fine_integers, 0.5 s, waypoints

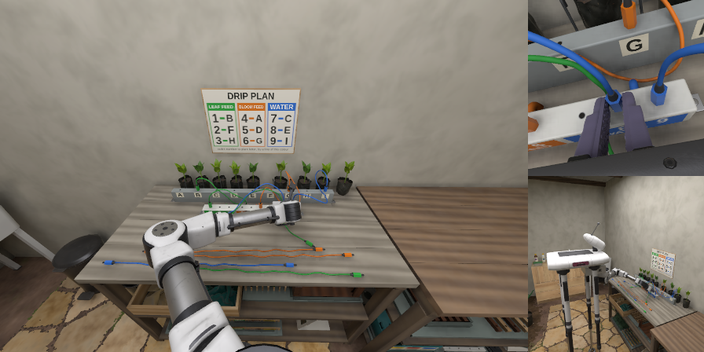R 850 -89 868, 78 0 -63, -2 -100 -1, 15. Base. Head 0 34. Camera 258 0 1435, 83 0 -56, 0 -100 0
84962,-8889,86760,-28278,318,-13571,1477,0,0,0,15,6006

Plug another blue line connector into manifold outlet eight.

84973,-8881,86054,-28334,335,-13455,0,5,-24,-3,34,6021
